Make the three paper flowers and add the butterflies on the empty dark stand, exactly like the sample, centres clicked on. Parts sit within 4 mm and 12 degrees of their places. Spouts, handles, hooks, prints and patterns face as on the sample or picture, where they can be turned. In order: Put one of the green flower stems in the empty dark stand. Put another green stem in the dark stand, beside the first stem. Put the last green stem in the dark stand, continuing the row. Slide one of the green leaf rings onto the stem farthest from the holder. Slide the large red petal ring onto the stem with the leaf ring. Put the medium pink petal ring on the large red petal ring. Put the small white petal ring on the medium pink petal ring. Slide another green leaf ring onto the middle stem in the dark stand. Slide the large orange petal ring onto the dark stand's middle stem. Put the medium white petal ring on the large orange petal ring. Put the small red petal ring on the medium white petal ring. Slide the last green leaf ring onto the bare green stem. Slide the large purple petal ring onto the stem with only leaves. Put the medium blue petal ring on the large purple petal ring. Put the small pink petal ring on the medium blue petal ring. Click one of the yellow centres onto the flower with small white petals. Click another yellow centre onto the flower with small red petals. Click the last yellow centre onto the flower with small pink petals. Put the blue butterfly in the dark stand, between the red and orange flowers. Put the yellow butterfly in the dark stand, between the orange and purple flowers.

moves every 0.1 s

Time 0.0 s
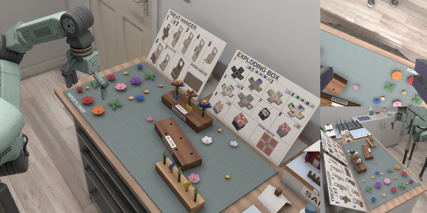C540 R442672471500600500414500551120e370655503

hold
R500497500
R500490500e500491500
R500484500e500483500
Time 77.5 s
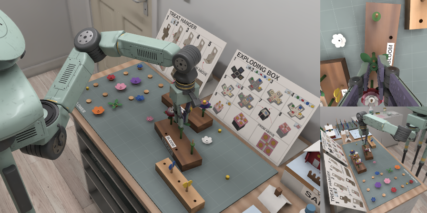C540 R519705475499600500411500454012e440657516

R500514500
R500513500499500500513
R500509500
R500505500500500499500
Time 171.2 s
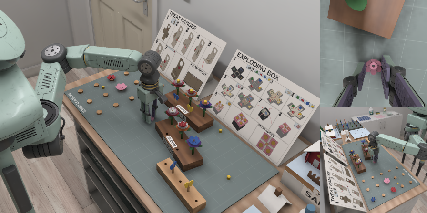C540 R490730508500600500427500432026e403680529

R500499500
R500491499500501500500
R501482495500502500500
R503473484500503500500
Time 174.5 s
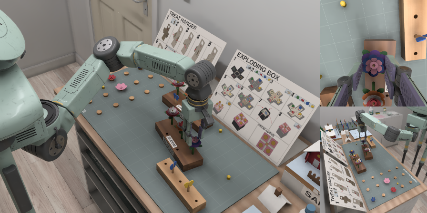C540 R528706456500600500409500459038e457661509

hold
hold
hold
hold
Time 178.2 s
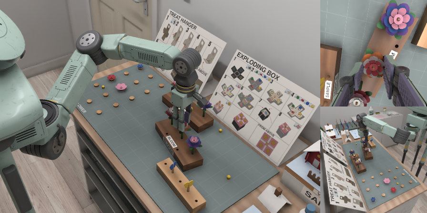C540 R520707474500600500434500425034e441660517

hold
R500499500
R500498500500501500500
R500498500500506500500
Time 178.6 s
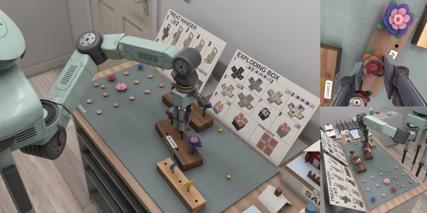C540 R520707474500600500434500425033e441660517

R500499500500511500500
R500500500500514500500
R500500500500515500500
R500500500500515500500
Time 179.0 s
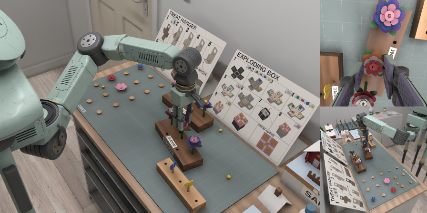C540 R520707474500600500421500439033e442662518

R500500500501514500500
R500500500501514500500
R500500500500513500500
R500502500499509500500
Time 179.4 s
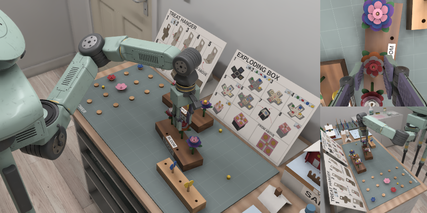C540 R520707474500600500410500456033e442664518

R500503500500503500513
R500503500
hold
hold
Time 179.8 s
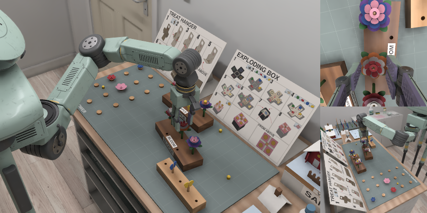C540 R520708474500600500409500458046e443664518

hold
hold
hold
hold
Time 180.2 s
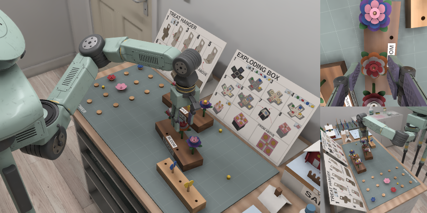C540 R520708474500600500409500458046e443664518

hold
R500499500500494500500
R500497500500487500500
R500497500500484500500
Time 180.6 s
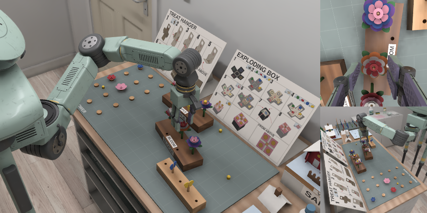C540 R520707474500600500413500451046e442663518

R500497500500485500500
R500499500500490500500
R500499500
hold
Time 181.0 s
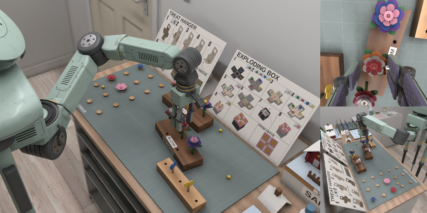C540 R520706474500600500422500438046e442661517

R500500500500501500479
hold
hold
hold
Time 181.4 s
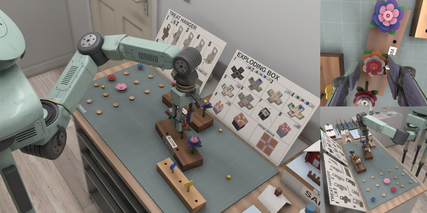C540 R520706474500600500421500439046e442662517

hold
hold
hold
hold
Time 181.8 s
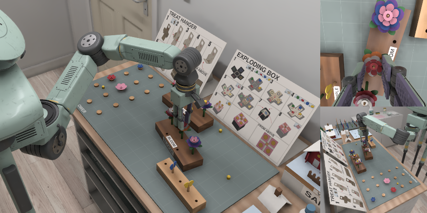C540 R520706474500600500421500439026e442662517

hold
R500499500
R500497500
R500498500500506500500
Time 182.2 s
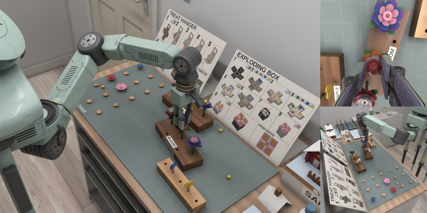C540 R520706474500600500421500439025e442661517

R500499500500513500500
R500500500500516500500
R500500500500515500500
R500501500500510500500
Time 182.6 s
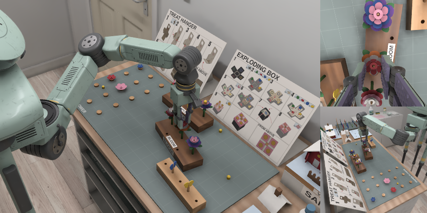C540 R520705474500600500411500455025e443663518

R500502500500504500513
R500502500
hold
hold
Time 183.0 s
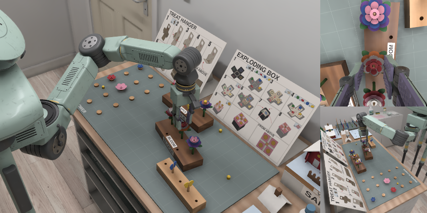C540 R520706474500600500409500459037e443664518

hold
hold
hold
hold
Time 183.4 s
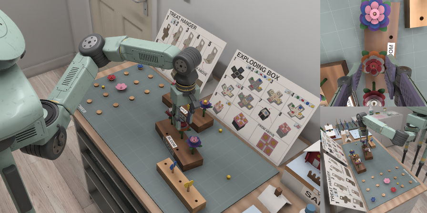C540 R520706474500600500409500458038e443664518

hold
R499492501
R498485504
R493482516
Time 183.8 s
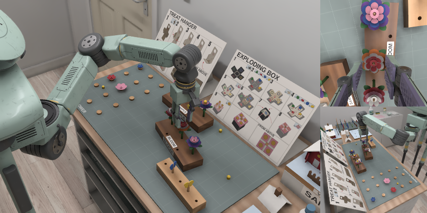C540 R519703475500600500409501458038e442662518

R487485529
R484489536
R484493536
R488498528
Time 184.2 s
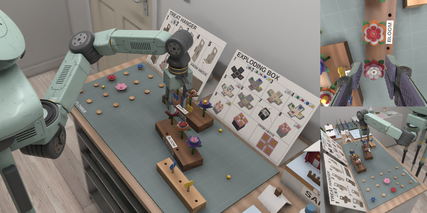C540 R513698488501600500409501458038e433662521

R492502518
R496503508
hold
hold
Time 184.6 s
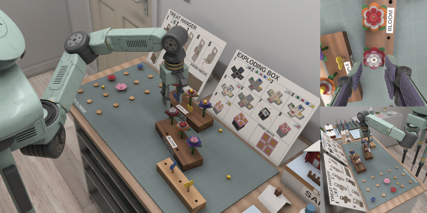C540 R511699493500600500409501458038e429664522

hold
R501504500500493500500
R501508500500486500500
R500509500500483501500
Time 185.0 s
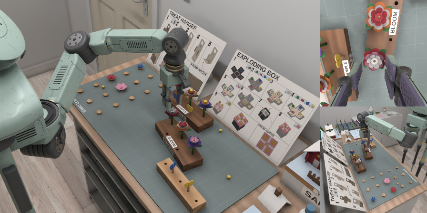C540 R511701493500600500415500447038e429663522

R500509500500483500500
R500509500500483500500
R500510500500482500500
R500509500499483500500
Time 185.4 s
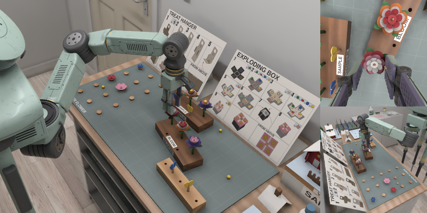C540 R511705493500600500431500427038e428662522

R500508500499485500500
R500505500500490500500
hold
hold
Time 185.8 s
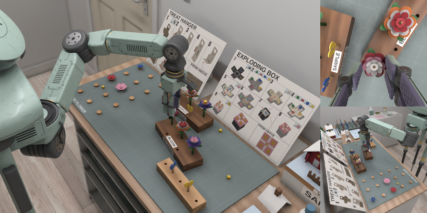C540 R511706493500600500440500420038e428662522

R500500500500501500487
hold
hold
hold
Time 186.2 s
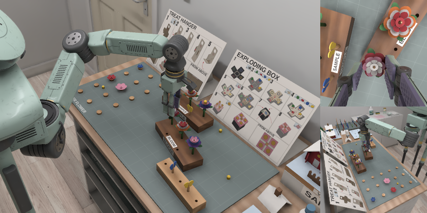C540 R511707493500600500440500420038e428662522

hold
hold
hold
hold
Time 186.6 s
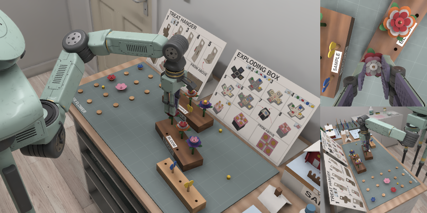C540 R511706493500600500440500420026e428662522

R500500500
R500499500
R500497500500501500500
R500498500500507500500
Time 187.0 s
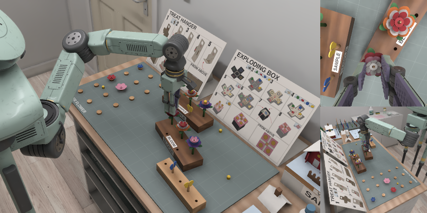C540 R511706493500600500438500421025e428662522

R500499500500513500500
R500500500500516500500
R500500500500517500500
R500500500500517500500
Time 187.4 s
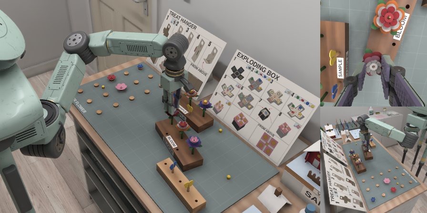C540 R511706493500600500422500438025e428664523

R500500500500517500500
R500500500500517500500
R500500500500516500500
R500501500500510500500
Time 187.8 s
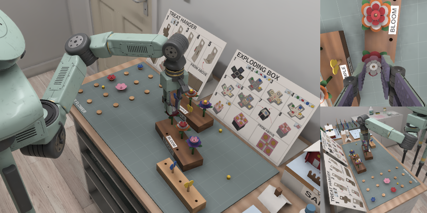C540 R511705493500600500410500457025e429666523

R500502500500504500513
R500502500
hold
hold
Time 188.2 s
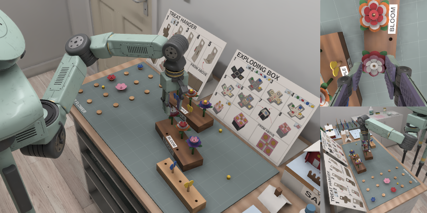C540 R511706493500600500409500459038e429667523

hold
hold
hold
hold
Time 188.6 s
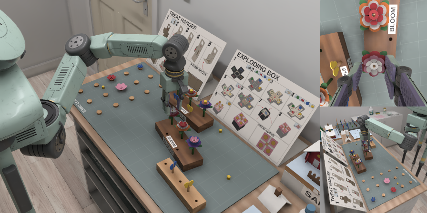C540 R511706493500600500409500459038e429667523

hold
hold
hold
hold
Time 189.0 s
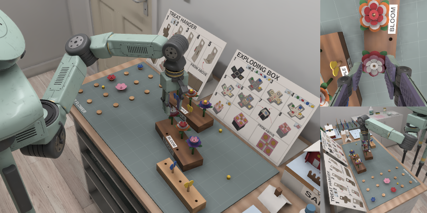C540 R511706493500600500409500459038e429667523

hold
R500499500
R500491500
R498483501
R490482508500498500500
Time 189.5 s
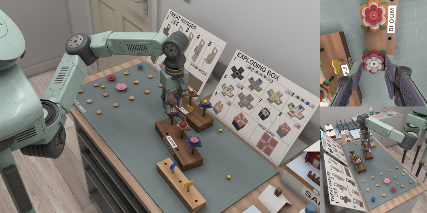C540 R511703493500600500409500459038e429665523

R481488518500496500500
R470498529500494500500
R463505535500493500485e455503507
R459509537500493500500e449506506
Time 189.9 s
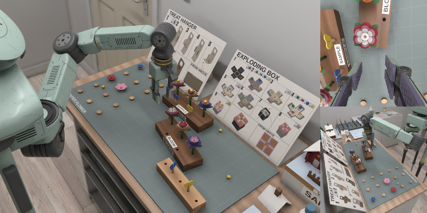C540 R500701504500600500412500452038e416665525

R459511537500493500500e451507503
R460513536500493501500e451497496
R459515538500493501500e451496493
R460514537500493500500
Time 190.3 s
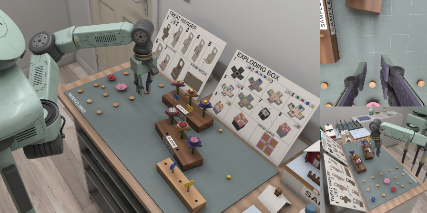C540 R482706519500600500418500443023e395666524

R460515537500493500500
R460516536500493501500
R460516537500493501500e464504489
R460516537500493500500e465496485
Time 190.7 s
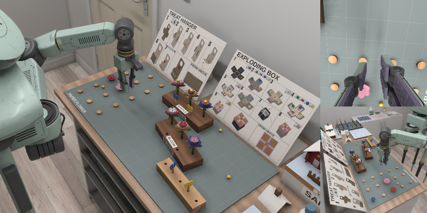C540 R466713534500600499424500435023e378670521

R460516537501492500500
R460516536501492500500
R461517536500493500500
R464516534500494501500
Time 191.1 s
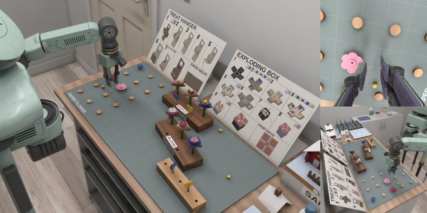C540 R449719549501600500431500427023e366673516

R467516531500494501500
R476513522501495500500
R485510514501497500500
R492505506
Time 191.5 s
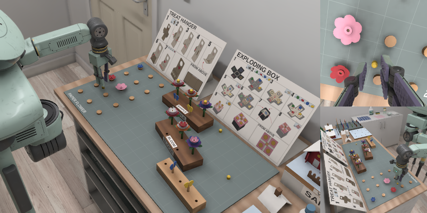C540 R438725559500600500437500423023e361677514

hold
hold
hold
hold
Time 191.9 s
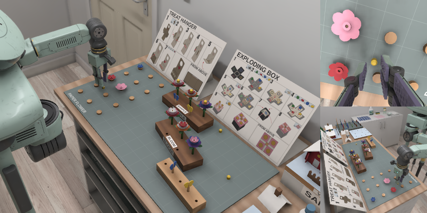C540 R437725559500600500437500423023e360677514

R501505500
R501510500
R501512500
R500511500500500500477
